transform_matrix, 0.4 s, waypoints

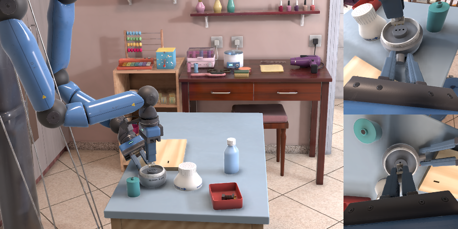R 431 -16 100, -1 -1 -100, -54 84 0, 12. L 391 41 33, 60 -62 -50, -80 -49 -35, 23. Base. Camera 876 -1604 830, -21 92 -33, 98 21 -4
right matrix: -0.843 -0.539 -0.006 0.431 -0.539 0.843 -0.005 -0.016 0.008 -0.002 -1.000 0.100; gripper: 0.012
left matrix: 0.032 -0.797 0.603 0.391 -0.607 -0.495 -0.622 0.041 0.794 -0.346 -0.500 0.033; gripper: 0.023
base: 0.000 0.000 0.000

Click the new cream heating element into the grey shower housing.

right matrix: -0.840 -0.542 -0.003 0.432 -0.542 0.840 -0.005 -0.015 0.005 -0.003 -1.000 0.099; gripper: 0.000
left matrix: 0.033 -0.798 0.602 0.391 -0.607 -0.495 -0.622 0.041 0.794 -0.345 -0.500 0.033
